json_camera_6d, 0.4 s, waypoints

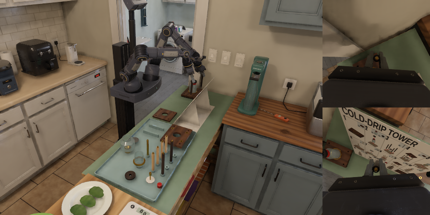R 243 -205 1676, 35 80 49, 1 52 -86, 15. L 384 -298 2037, 44 60 67, 51 45 -73, 15. Base. Camera 1817, 2 -86 -51
{"right": {"position": [0.243, -0.205, 1.676], "rotation": [0.936, -0.307, -0.172, 0.012, 0.515, -0.857], "gripper": 0.015}, "left": {"position": [0.384, -0.298, 2.037], "rotation": [0.738, -0.666, 0.108, 0.512, 0.448, -0.733], "gripper": 0.015}, "base": [0.000, 0.000, 0.000]}

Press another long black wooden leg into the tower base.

{"right": {"position": [0.242, -0.205, 1.676], "rotation": [0.936, -0.307, -0.172, 0.012, 0.516, -0.857], "gripper": 0.000}, "left": {"position": [0.383, -0.295, 2.040], "rotation": [0.737, -0.667, 0.108, 0.512, 0.447, -0.733], "gripper": 0.000}, "base": [0.000, 0.000, 0.000]}
